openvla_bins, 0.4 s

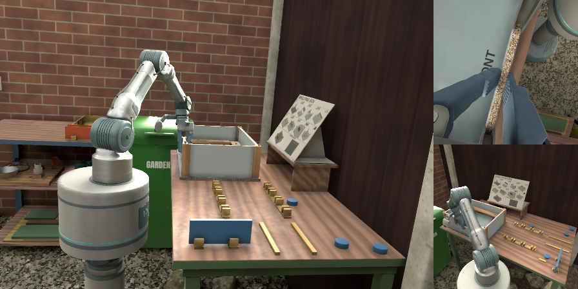R -186 28 1899, -1 99 -11, -99 -3 -14, 11. Base. Camera 1312, 7 -97 -23

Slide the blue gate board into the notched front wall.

126 128 128 129 128 129 102 128 128 128
